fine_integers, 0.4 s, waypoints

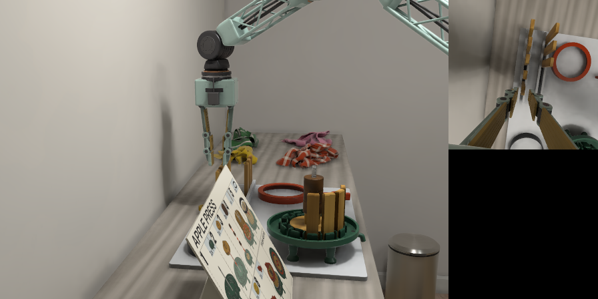R 910 -365 169, -1 1 -100, -100 1 1, 30. Base. Camera 638 1205 558, 15 -96 -22, -99 -16 -1
90951,-36490,16864,22106,-22303,-234,3034,0,0,0

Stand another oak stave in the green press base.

90937,-36516,12372,22125,-22325,3,3034,5,17,-1
